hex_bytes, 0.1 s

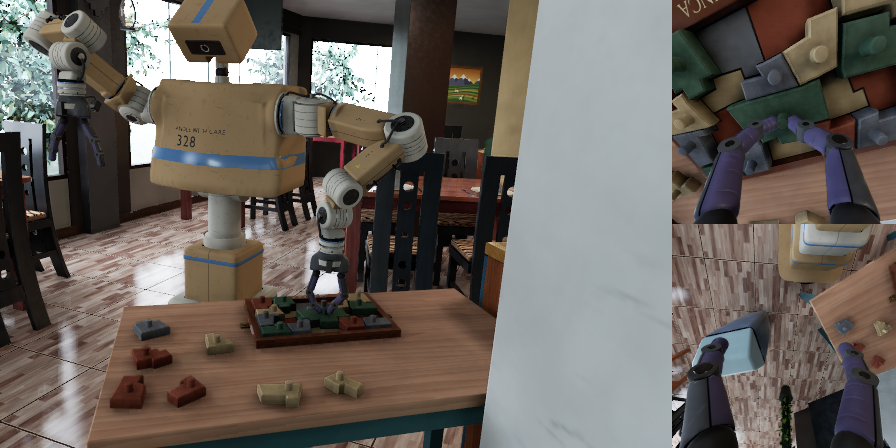R -620 171 1258, 0 100 0, 95 0 -32, 126, tips 0 -74 146, 0 74 147. L 0 497 1184, -4 100 1, 100 4 -4, 8, tips 0 11 145, 0 -13 146. Base. Camera 1261, 1 23 97, 100 -5 0

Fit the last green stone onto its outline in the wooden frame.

8008008008008008000008008008008008008007FF8017FB800800800FFF800869831800768852800800800
